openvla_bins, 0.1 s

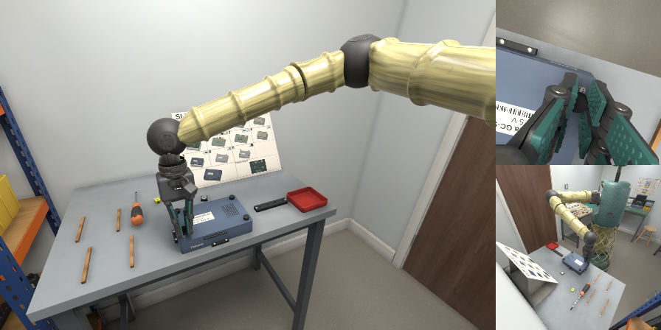R -167 155 584, 4 93 35, -90 19 -39, 13. Base. Camera 472, 1 -90 -44

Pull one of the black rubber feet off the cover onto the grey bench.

123 119 139 130 128 129 0 128 128 128
